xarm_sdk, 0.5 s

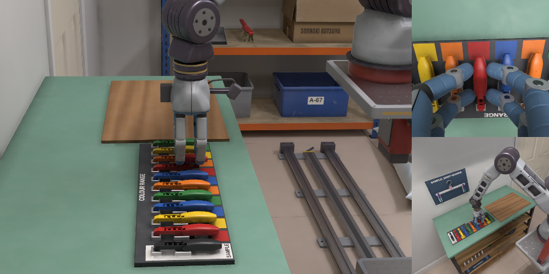R 731 284 46, 0 0 -100, 1 100 0, 14, tips 19 -15 146, 18 15 146, -18 14 146, -18 -15 146. Base. Camera 797 1325 511, -8 -92 -38, -100 8 2
arm.set_servo_cartesian([731.0, 283.8, 46.0, -179.9, -0.1, 179.5])
arm.set_gripper_position(95)
arm.move_thumb(18.7, -15.1, 146.4)
arm.move_index(18.4, 14.9, 146.4)
arm.move_middle(-18.4, 14.3, 146.1)
arm.move_ring(-18.4, -14.7, 146.5)
base.move(0.0, 0.0, 0.0)

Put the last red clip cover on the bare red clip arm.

arm.set_servo_cartesian([730.9, 283.4, 43.5, -179.9, 0.0, 179.5])
arm.set_gripper_position(0)
arm.move_thumb(18.8, -11.1, 144.8)
arm.move_index(18.4, 9.9, 144.4)
arm.move_middle(-18.4, 10.3, 145.1)
arm.move_ring(-18.4, -9.4, 144.5)
base.move(0.0, 0.1, 0.0)
